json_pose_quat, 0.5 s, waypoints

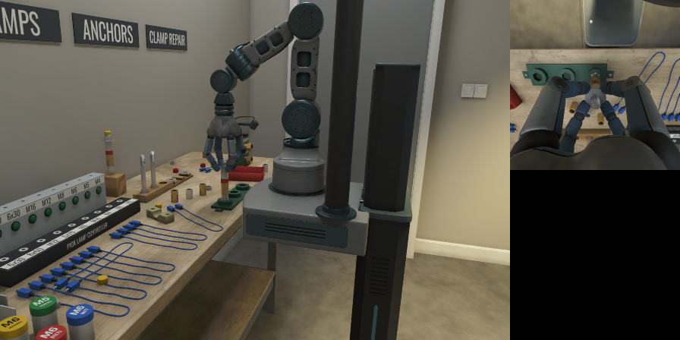R 323 -134 136, 0 0 -100, 71 70 -1, 32, tips 0 -24 157, 26 0 157, 0 26 157, -25 0 157. Base. Camera -146 1024 452, 29 -92 -26, -95 -31 1
{"arm": {"position": [0.323, -0.134, 0.136], "rotation": [0.001, -0.384, -0.923, 0.003], "gripper": 0.032, "thumb": [0.000, -0.024, 0.157], "index": [0.026, 0.000, 0.157], "middle": [0.000, 0.026, 0.157], "ring": [-0.025, 0.000, 0.157]}, "base": [0.000, 0.000, 0.000]}

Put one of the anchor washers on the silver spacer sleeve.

{"arm": {"position": [0.323, -0.134, 0.134], "rotation": [0.000, -0.385, -0.923, 0.003], "gripper": 0.055, "thumb": [0.000, -0.037, 0.157], "index": [0.037, 0.000, 0.156], "middle": [0.000, 0.037, 0.157], "ring": [-0.036, 0.000, 0.157]}}
